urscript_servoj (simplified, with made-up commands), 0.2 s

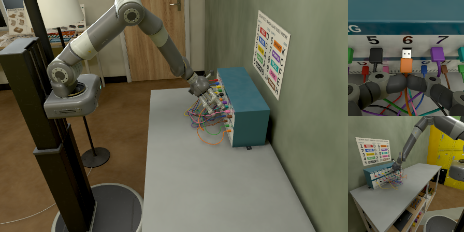R joints 6 48 25 107 65 -35 46, 751 103 140, 68 -8 -73, -10 -99 1, 0, tips 0 -11 159, 30 111 168, 0 9 162, -30 110 168. Torso joints 889. Base. Camera 477 -1133 893, 3 83 -55, 100 -7 -5
servoj([0.1098, 0.8377, 0.4327, 1.8742, 1.1322, -0.6185, 0.8071])
rq_move(255)
set_thumb([0.000, -0.011, 0.159])
set_index([0.030, 0.111, 0.168])
set_middle([0.000, 0.009, 0.162])
set_ring([-0.030, 0.110, 0.168])
set_torso([0.889])
set_base([0.000, 0.000, 0.0000])

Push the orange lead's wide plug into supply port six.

servoj([0.1068, 0.8421, 0.4296, 1.8652, 1.1366, -0.6171, 0.8018])
set_thumb([0.000, -0.008, 0.157])
set_index([0.030, 0.110, 0.168])
set_middle([0.000, 0.003, 0.159])
set_base([0.000, 0.000, 0.0001])
